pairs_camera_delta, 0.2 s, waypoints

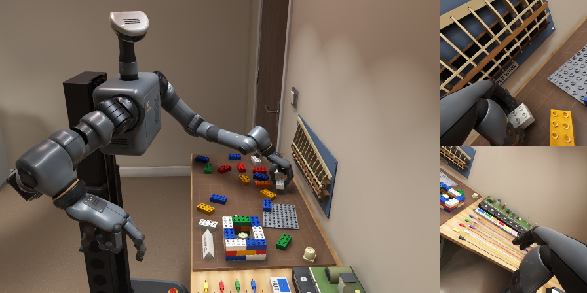R -222 211 767, -2 92 40, 100 5 -7, 96, tips 17 -13 122, 29 106 123, 6 107 125, -13 40 67. L 255 151 1585, -1 92 39, -99 -7 15, 28, tips 17 -24 124, 26 -69 124, 6 -68 125, -13 -41 59. Base. Camera 825, 2 -92 -40

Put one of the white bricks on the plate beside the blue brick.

R: position x=+0 y=+1 z=-1 thumb thumb_x=+0 thumb_y=+0 thumb_z=+0 ring ring_x=+0 ring_y=+0 ring_z=+0 | L: position x=-20 y=+11 z=-52 rotation rx=+0.1 ry=-0.2 rz=+0.0 grip=-14 thumb thumb_x=+1 thumb_y=-7 thumb_z=-1 index index_x=+0 index_y=+3 index_z=-1 middle middle_x=+0 middle_y=+4 middle_z=-1 ring ring_x=+0 ring_y=+0 ring_z=+0 | base forward=+0 left=+0 turn_left=+0.0
